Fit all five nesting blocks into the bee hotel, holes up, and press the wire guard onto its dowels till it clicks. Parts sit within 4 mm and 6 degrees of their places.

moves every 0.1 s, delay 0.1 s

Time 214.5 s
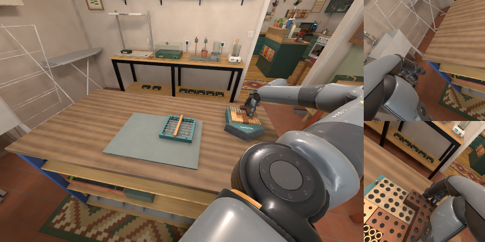C540 R599608410493600502519499598086t515494624i528597625m506597625r486543557e599533303 L366554272500600500568500427096t517513622i529394623m506393625r482393621e383560184 E458540

Rt500499500i500502500m500502500
Ri500502500m500502500
Ri500503500m500504500r500500501
Rt501499500i500503500m500504500r500499505
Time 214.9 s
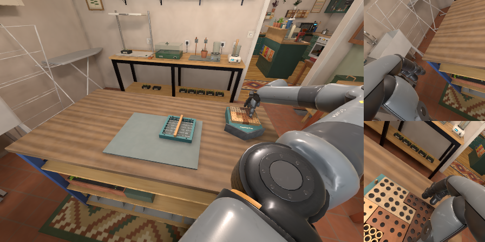C540 R599608410493600502519499598089t515493624i528599625m506599625r486543557e598533303 L366554272500600501568500427096t517513622i529394623m506393625r482393621e383560184 E458540

Rt501498500r500497507
R502503502i500501500r500498507
R502498502r500499505
R500491502499499500500t501504500i500498500m500498500r500500504
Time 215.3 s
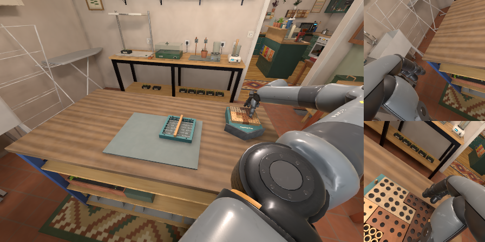C540 R599608410493600502519499598094t516492623i529602625m506602625r487541563e599533303 L366554272500600501568500427096t517513622i529394623m506393625r482393621e383560184 E458540

R492486500499496500500t500510501i499492500m500492500
R482483498500492500500t500513501i499489500m500489500
R470487495500487500500t500512500i499490500m500489500
R459494492499482500500t500510500i499490500m500488500
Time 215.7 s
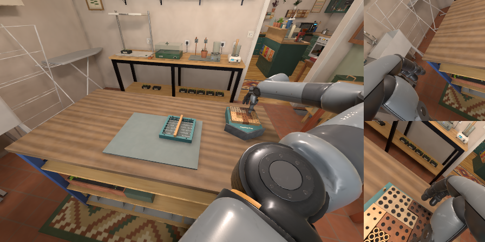C540 R594601409494600502511499599074t517502624i528592625m506594625r487541567e600533300 L366554272500600500568500427096t517513622i529394623m506393625r482393621e383560184 E458540

R448499490499477500500t500510500i499490500m500488500
R441501489500475499500t500511500i499490500m500488500
R438502488500474499500t500510500i499490500m500488500
R438503487499474500500t500508500i499489500m500489500e501502499
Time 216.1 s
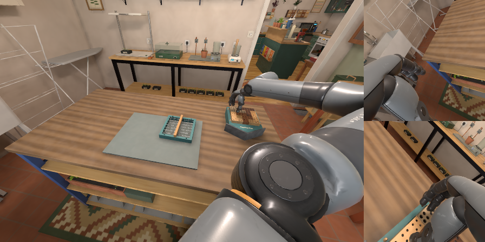C540 R570599404496600500477499597048t517515624i527580625m506579625r487541567e601533297 L366554272500600500568500427096t517513622i529394623m506393625r482393621e383560184 E458540

R438502487500474500500t500507500i499494500m500494500e500504503
R438502488500474500500t500503500i500495500m500496500e498501506
R438503487500474499500t500500499i500497499e494499513
R439502488500474499500t500504499i500495499m500497499r500500499
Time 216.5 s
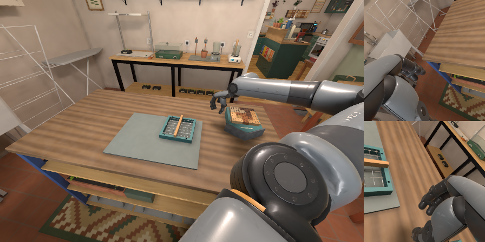C540 R543599397498600499442500581033t517522624i526572625m506571625r487541567e599534301 L366555272500600501568500426096t517513622i529394623m506393625r482393621e383560184 E458540

R439502488500474500500t500502500i500499500m500500499
R438502487500474500500
R440502487501474500500m500501500
R442502488501475500500r500500501
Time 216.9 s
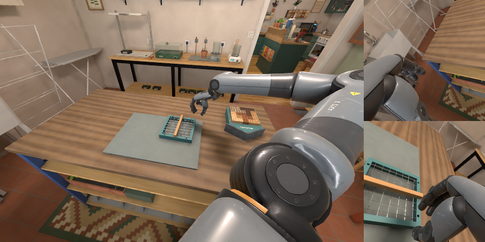C540 R516599391500600499415500553029t517524624i526570625m506570624r487541566e594531311 L366554272500600501568500427096t517513622i529394623m506393625r482393621e383560184 E458540

R451505490500479500500
R460509493500483500500
R473513496500488501500
R483514498500492501500
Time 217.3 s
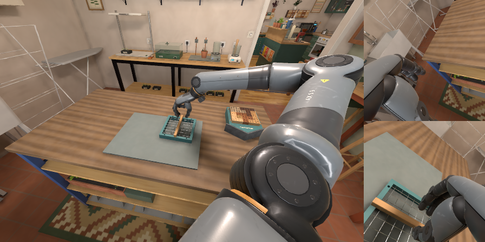C540 R496602386500600500403500526030t517524624i526570625m506570624r487541567e583528323 L366555272500600501568500427096t517513622i529394623m506393625r482393621e383560184 E458540

R493510501
R499505502
R501502502
R501502502500500500500
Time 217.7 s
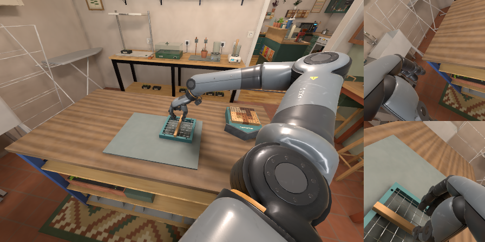C540 R493604385500600500402500522030t517524624i526570625m506570624r487541567e579527326 L366554272500600500568500427096t517513622i529394623m506393625r482393621e383560184 E458540

hold
R501505503
R503517504499499500500
R504530505498499500500t500502500i500498500m500498501
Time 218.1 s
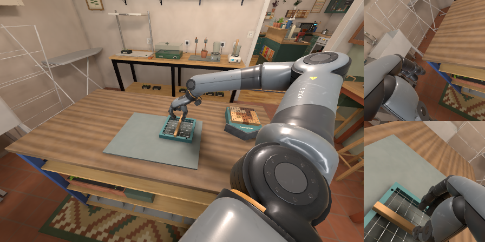C540 R493605385500600501402500521030t517524624i526570625m506570624r487541567e579527326 L366554273500600501568500427096t517513622i529394623m506393625r482393621e383560184 E458540

R504532506t500505499i500497499m500499500r500500499e488498509
R502525504t500503500i500497500m500499500
R502516503t500505500i499494500m500495500
R503511503i500496500
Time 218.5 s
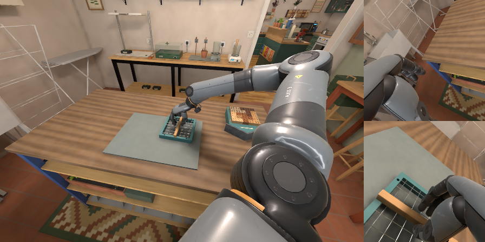C540 R493617385500600499402500520024t517527624i525567625m506569624r487541566e575527330 L366555272500600500568500426096t517513622i529394623m506393625r482393621e383560184 E458540

R502506503t500504500i499494500m500495500r500500501
Rt500505500i499494500m500495500
Rt500505500i500499500m500495500
Rt500505500m500495500
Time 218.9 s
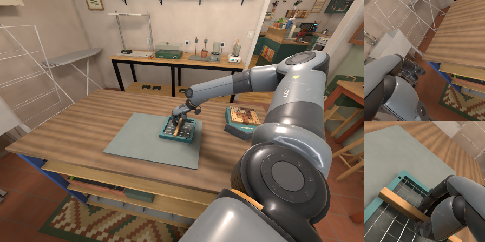C540 R493618386500600499402500521013t517532624i525561625m506562625r487541567e574528331 L366555272500600501568500426096t517513622i529394623m506393625r482393621e383560184 E458540

Rt501506498i500494498m500497498r500500499
Rt502518493i499488496m500492495r500500497
Rt503527488i499483494m500487493
Rt503527488r500500497
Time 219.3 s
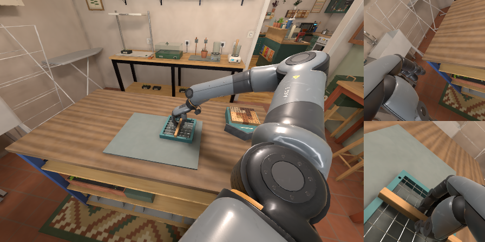C540 R493618386500600499402500521009t517534623i525560624m506560624r487541565e574528331 L366555272500600500568500427096t517513622i529394623m506393625r482393621e383560184 E458540

Rt504529487i499483494m500487494r500500497
Rr500500497
Rr500500497
R501502504t504527488i499485494m500488494r500500497
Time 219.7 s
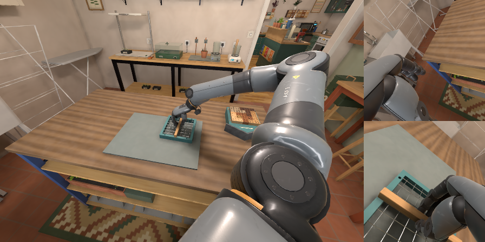C540 R493618386500600499402500521008t516535623i525559625m506560624r487541562e574528331 L366555272500600501568500427096t517513622i529394623m506393625r482393621e383560184 E458540

Rt504525489
Rt504523490i499486495m500489495r500501497
Ri499487495m500490495
Rt503522491r500501498
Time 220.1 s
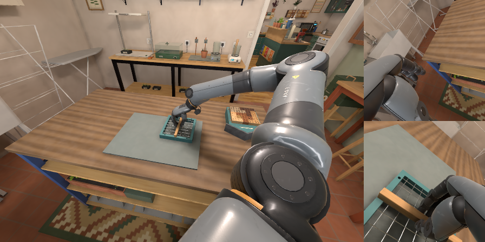C540 R493618386500600499402500521008t516535623i525559625m506560624r487541559e574528331 L366555272500600500568500426096t517513622i529394623m506393625r482393621e383560184 E458540

R502497503m500491496r500501499
R502490502r500501499
R501480502
R501470502
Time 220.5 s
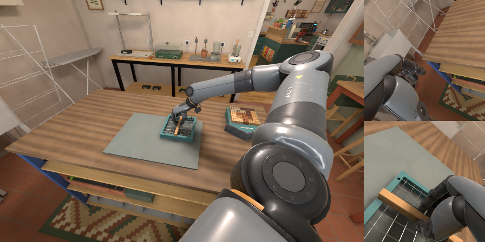C540 R493615385500600499402500521008t516535623i525559625m506560624r486543557e575527330 L366555272500600500568500426096t517513622i529394623m506393625r482393621e383560184 E458540

R506465503500502500500
R515467505500506500500
R528476507499512500500
R540485510499518500500
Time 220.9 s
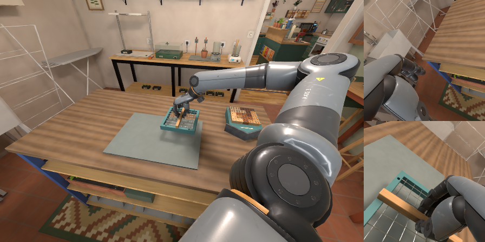C540 R497600386500600500404500527008t516535623i525559625m506560624r486543556e582527324 L366555272500600500568500427096t517513622i529394623m506393625r482393621e383560184 E458540

R552494511499523500500
R560499513500526500500e529514465
R564501514500528500500
R565502514500530500500
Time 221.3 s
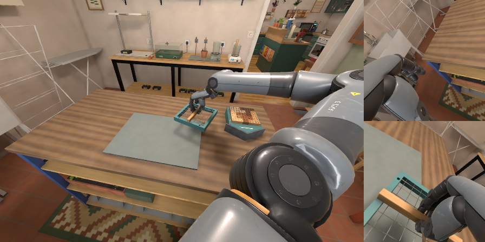C540 R520597391499600500419500559008t516535623i525559625m506560624r486543556e593531312 L366555272500600500568500426096t517513622i529394623m506393625r482393621e383560184 E458540

R566502514499530500500
R565502514499529500500e513505471
R566502514500530499500e511503472
R566502514500530499500e508502477
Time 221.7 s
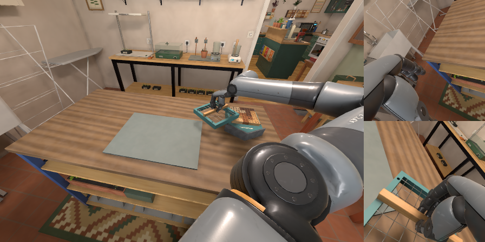C540 R548597396499600499453500588008t516535623i525559625m506560624r486543556e600534299 L366555272500600501568500426096t517513622i529394623m506393625r482393621e383560184 E458540

R566502514500529500500
R565502514500529500500
R559503513500527500500
R549505512500522499500e502499492
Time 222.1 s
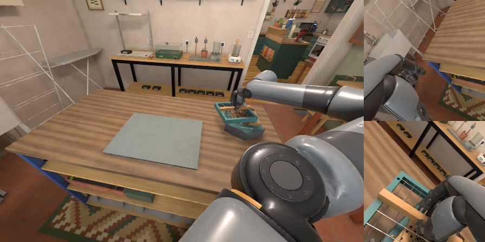C540 R576597401498600501495499600008t516535623i525559625m506560624r486543556e602534293 L366555272500600501568500426096t517513622i529394623m506393625r482393621e383560184 E458540

R536507509499517499500e502501494
R525508507499512500500
R515507505500506500500t504522491
R506505503500502499500
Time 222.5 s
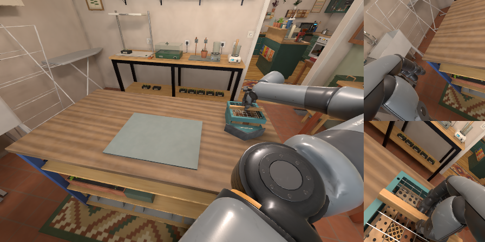C540 R590599404499600501517500598008t516535623i525559625m506560624r486543556e602534294 L366555272500600501568500426096t517513622i529394623m506393625r482393621e383560184 E458540

R501502502
hold
hold
hold
hold
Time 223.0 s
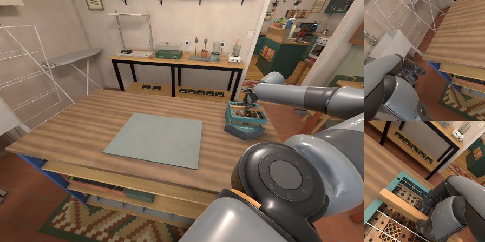C540 R590599404500600501518499598008t517535623i525559625m506560624r486543556e602533295 L366555272500600500568500427096t517513622i529394623m506393625r482393621e383560184 E458540

R501503502
R501504502
hold
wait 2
R501503501501500501500
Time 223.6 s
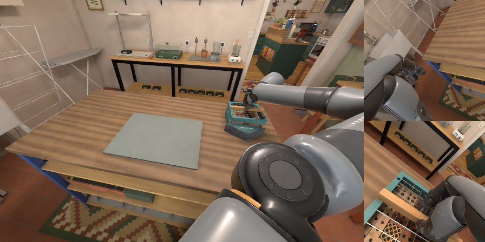C540 R590600405500600501518499598008t517535623i525559625m506560624r486543556e602533295 L366555272500600500568500426096t517513622i529394623m506393625r482393621e383560184 E458540

R500505501503501501500e503497487
R500505501e502494488
R500505502501500501500e501494492
R500506502
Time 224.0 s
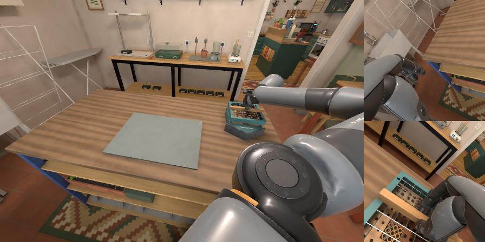C540 R590601404499600504519496598008t517535623i525559625m506560624r486543556e601532294 L366554272500600501568500427096t517513622i529394623m506393625r482393621e383560184 E458540

R501508502
R501508502
R501508501
R501506501
